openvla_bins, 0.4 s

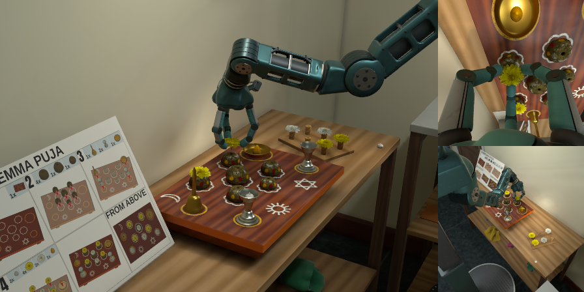R 31 -15 1627, -2 92 40, 33 38 -86, 37, tips 0 -26 153, 24 14 152, -23 13 152. Base. Camera 763, 3 -92 -40

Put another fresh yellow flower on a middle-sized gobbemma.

127 142 134 128 128 128 39 128 127 128 129 129 128 127 129 128 128 128 128
